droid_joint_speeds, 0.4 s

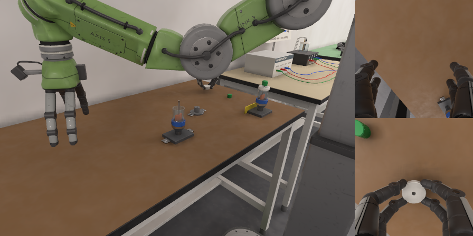R joints 17 27 24 32 149 100 74, 591 -352 34, 0 0 -100, 52 85 0, 23, tips 19 -19 145, 18 20 145, -18 20 145, -18 -19 145. L joints 43 -26 71 67 121 146 -136, 352 447 168, 0 0 -100, 83 -56 0, 126, tips 18 74 147, 18 -74 147, -18 -74 147, -18 74 147. Torso joints 817. Base. Camera -160 609 412, 64 -63 -43, -70 -72 1

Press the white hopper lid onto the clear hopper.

[-0.30, -0.87, 0.72, 0.61, -0.30, 0.64, -0.01, 0.94, -0.001, 0.014, -0.008, 0.003, -0.023, -0.013, 0.003, -0.024, -0.013, 0.003, 0.021, -0.013, -0.01, 0.00, 0.00, 0.00, 0.00, 0.00, 0.01, 0.00, 0.000, 0.000, 0.000, 0.000, 0.000, 0.000, 0.000, 0.000, 0.000, 0.000, 0.000, 0.000, 0.000, 0.000, 0.000, 0.000]
